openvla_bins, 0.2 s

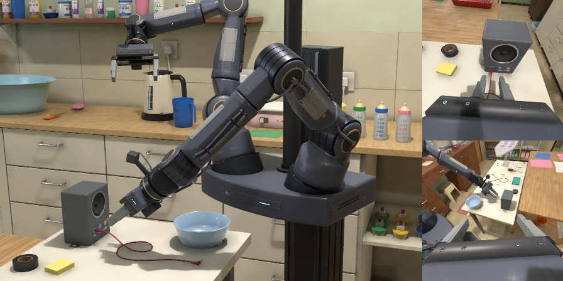R -223 -187 1728, 5 76 -65, -100 3 -4, 110. L -227 186 1424, -71 56 42, 37 -22 90, 28. Camera 1404, -2 -97 -23

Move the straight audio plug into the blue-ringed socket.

128 128 128 128 128 128 255 125 130 129 128 128 128 64
